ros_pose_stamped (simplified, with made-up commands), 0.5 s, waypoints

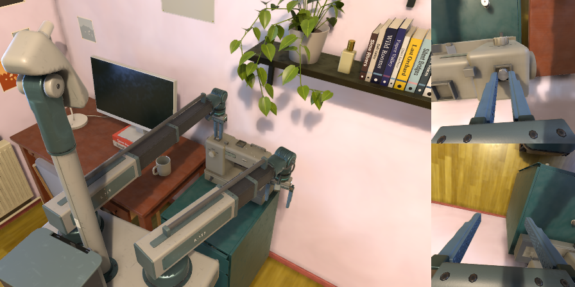R 588 -356 303, 0 0 -100, 0 100 0, 80. L 898 66 303, 0 0 -100, 14 99 0, 19. Camera -418 -552 1361, 72 34 -61, 44 -90 1
right_pose: {position: {x: 0.5884, y: -0.3564, z: 0.3030}, orientation: {x: 0.000, y: -1.000, z: 0.000, w: 0.001}}
right_gripper: {position: 0.0800}
left_pose: {position: {x: 0.8979, y: 0.0656, z: 0.3028}, orientation: {x: 0.070, y: 0.998, z: 0.001, w: 0.001}}
left_gripper: {position: 0.0187}

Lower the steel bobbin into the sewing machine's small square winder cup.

right_pose: {position: {x: 0.5885, y: -0.3564, z: 0.3035}, orientation: {x: 0.000, y: -1.000, z: 0.000, w: 0.001}}
left_pose: {position: {x: 0.8978, y: 0.0657, z: 0.3028}, orientation: {x: 0.070, y: 0.998, z: 0.001, w: 0.001}}
left_gripper: {position: 0.0317}
